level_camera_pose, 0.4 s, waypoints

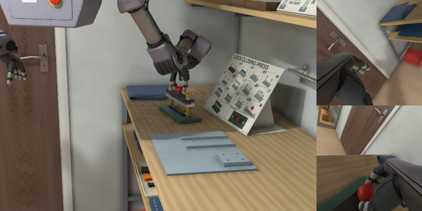R 103 457 1935, 1 100 -1, -72 1 69, 34, tips 16 23 125, 23 72 125, 5 71 125, -12 43 56, -28 40 51. L -606 415 1859, 0 100 0, -21 0 -98, 96, tips 15 12 123, 26 -105 124, 5 -106 125, -16 -106 122, -40 -102 103. Base. Camera 589, 0 27 96, 100 -1 0
R526614734501600499428501569034t500500500i500500500m500500500r500500500l500500500 L348604715500600500479500402096t500500500i500500500m500500500r500500500l500500500 B500500500

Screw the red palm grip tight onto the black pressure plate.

R526615734501600499503500600019t498515497i500492498m500490497r500499501l500499500 L349604715500600500479500402096
